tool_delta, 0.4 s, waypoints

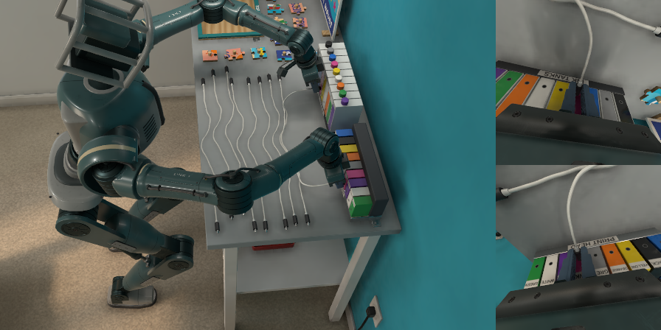R 302 1295 869, 34 94 4, -12 0 99, 11. L 261 1295 1242, 34 94 4, -12 0 99, 11. Base. Camera 1348, 3 81 58, 100 -3 0

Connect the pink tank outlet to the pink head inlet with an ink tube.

R501500500500501500512 L501500500500501500515 B499500500
